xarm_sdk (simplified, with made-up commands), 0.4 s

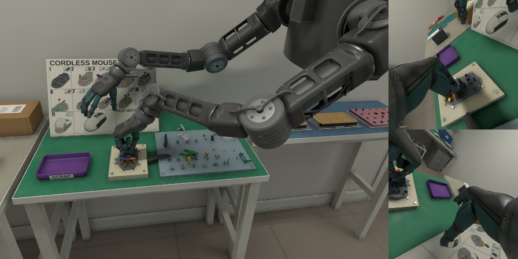R 717 -188 113, 23 -2 -97, 71 68 16, 96, tips 15 -12 123, 21 106 124, 4 106 125, -13 107 122. L 625 -14 47, 0 0 -100, -100 2 0, 0, tips 15 -39 124, 17 -50 125, 7 -43 68, -10 -41 60. Base. Camera 581 784 587, -19 -84 -50, -98 19 5
right.set_servo_cartesian([717.3, -187.7, 112.7, 170.9, 9.6, 132.2])
right.set_gripper_position(850)
right.move_thumb(15.0, -12.1, 123.1)
right.move_index(21.1, 105.7, 124.2)
right.move_middle(4.0, 106.4, 125.3)
right.move_ring(-12.5, 106.7, 121.6)
left.set_servo_cartesian([625.2, -14.2, 46.7, 179.8, 0.1, -90.9])
left.set_gripper_position(0)
left.move_thumb(15.0, -38.9, 124.5)
left.move_index(17.4, -50.3, 125.3)
left.move_middle(6.7, -43.4, 68.2)
left.move_ring(-9.7, -41.0, 60.4)
base.move(0.0, 0.0, 0.0)

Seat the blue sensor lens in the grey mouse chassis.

right.set_servo_cartesian([717.3, -187.8, 112.7, 170.9, 9.6, 132.2])
right.move_thumb(14.9, -12.0, 123.1)
right.move_index(21.1, 105.6, 124.3)
right.move_middle(3.9, 106.3, 125.3)
right.move_ring(-12.6, 106.7, 121.6)
left.set_servo_cartesian([625.1, -14.2, 42.1, 179.9, 0.1, -90.9])
left.move_thumb(15.1, -42.9, 122.8)
left.move_index(17.1, -47.2, 124.5)
left.move_middle(6.7, -43.4, 68.1)
left.move_ring(-9.8, -41.0, 61.1)
